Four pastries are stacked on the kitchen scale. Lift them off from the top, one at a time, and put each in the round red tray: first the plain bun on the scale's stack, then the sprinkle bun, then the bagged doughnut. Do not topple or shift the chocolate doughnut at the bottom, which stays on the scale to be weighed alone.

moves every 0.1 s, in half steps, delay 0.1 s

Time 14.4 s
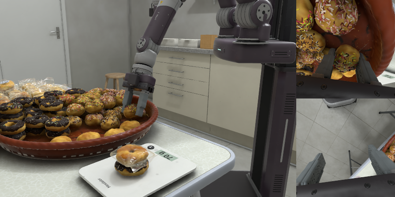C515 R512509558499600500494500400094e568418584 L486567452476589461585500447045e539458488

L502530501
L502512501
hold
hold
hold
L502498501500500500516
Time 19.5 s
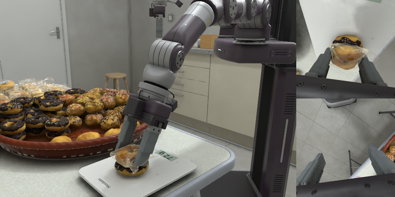C515 R512509558499600500494500400094e568418584 L491564377466589470565500424059e550485445

hold
hold
hold
hold
L499480508499502502500
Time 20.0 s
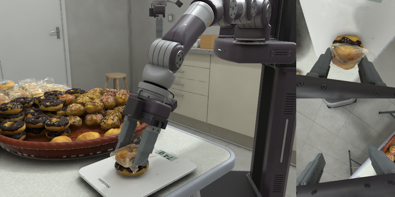C515 R512509558499600500494500400094e568418584 L491564377466589470565500424057e550485445

L492464518
L475462545500502500500
L458470571
L449480587500498500500
L445488592500494500500
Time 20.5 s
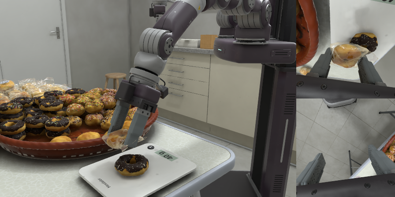C515 R512509558499600500494500400094e568418584 L484558388465589470564500424057e546474449

L443492593500490500500
L443492593500488500500
L443492593502486501500
L443490593502486501500
L442494595500490500500
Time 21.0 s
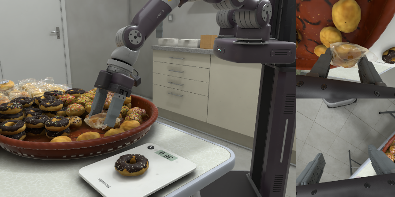C515 R512509558499600500494500400094e568418584 L467556415469589467573500432057e534467466

L445502592500494500500
L453528580500500500500
L461554563500504500500
L477568539
L492564518502504501500
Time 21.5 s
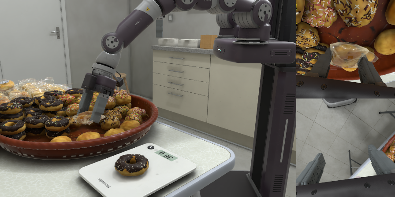C515 R512509558499600500494500400094e568418584 L455564433470589466574499433057e527474476

L501546504
L504528501
L504512501499500502500
L502502501
hold
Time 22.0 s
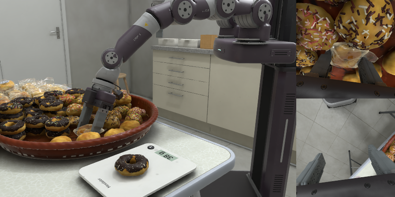C515 R512508558499600500494500400094e568418584 L454573434469589467573500432057e526484476

hold
hold
L504498501500500500517
hold
hold
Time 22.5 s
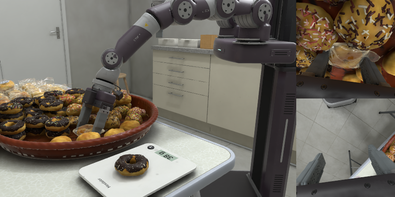C515 R512509558499600500494500400094e568418584 L454574434469589467573500432073e526485476

L501496503
L501486503
L502470501
L503446503
L506420506
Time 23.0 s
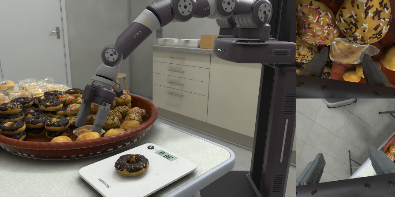C515 R512509557499600500494500400094e568418584 L454570433469589467573500432074e526482476

L512404514
L520402521
L524418522
L519442519
L512466514
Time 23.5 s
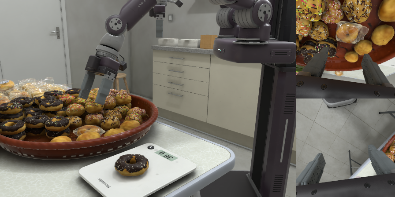C515 R512508558499600500494500400094e568418584 L458548437468589467573501432074e530460479

hold
hold
hold
hold
hold
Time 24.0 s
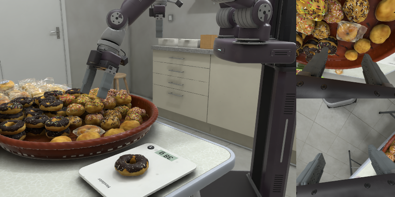C515 R512509557499600500494500400094e568418584 L459545439469589467573500432074e531456480

hold
hold
hold
hold
hold
